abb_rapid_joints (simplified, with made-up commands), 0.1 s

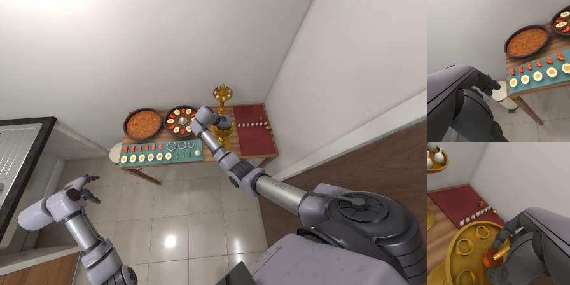R joints 32 -5 58 -41 -99 104, 546 -336 1090, 0 -2 -100, -24 -97 2, 16, tips 12 26 124, 22 68 125, 5 45 63, -12 43 55, -28 40 51. L joints 23 17 89 22 -79 -6, 583 361 1143, -7 -3 -100, -99 11 7, 96, tips 15 12 123, 26 -105 124, 5 -106 125, -16 -106 122, -40 -102 103. Torso joints 733. Base. Camera 210 -34 1824, 35 -24 -91, -57 -82 0
T_ROB_R: MoveAbsJ [31.7,-4.8,57.5,-40.8,-99.2,103.8], v10, fine, tool0;
T_ROB_R: g_MoveTo 15.5;
T_ROB_R: Set_thumb [12.5,25.7,124.0];
T_ROB_R: Set_index [22.3,67.6,125.0];
T_ROB_R: Set_middle [5.0,44.7,62.7];
T_ROB_R: Set_ring [-11.8,42.7,55.4];
T_ROB_R: Set_little [-27.7,40.0,50.7];
T_ROB_L: MoveAbsJ [22.8,16.6,88.8,22.2,-78.8,-5.6], v10, fine, tool0;
T_ROB_L: g_MoveTo 96.0;
T_ROB_L: Set_thumb [15.0,12.0,123.1];
T_ROB_L: Set_index [25.9,-105.4,124.4];
T_ROB_L: Set_middle [5.0,-106.2,125.3];
T_ROB_L: Set_ring [-16.1,-106.3,121.7];
T_ROB_L: Set_little [-39.7,-102.0,103.2];
Set_torso [733.0];
Set_base [0.0,0.0,0.0];

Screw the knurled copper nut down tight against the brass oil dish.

T_ROB_R: MoveAbsJ [21.6,-4.2,73.6,-40.8,-85.5,75.4], v800, fine, tool0;
T_ROB_R: g_MoveTo 16.6;
T_ROB_R: Set_thumb [12.4,25.8,123.9];
T_ROB_R: Set_index [22.3,69.0,125.2];
T_ROB_R: Set_middle [5.0,44.8,62.8];
T_ROB_R: Set_ring [-11.6,42.5,55.7];
T_ROB_R: Set_little [-27.3,39.3,51.4];
T_ROB_L: MoveAbsJ [22.7,16.5,88.8,22.1,-78.7,-5.6], v10, fine, tool0;
T_ROB_L: Set_thumb [15.0,11.9,123.1];
Set_base [0.2,-0.1,0.0];
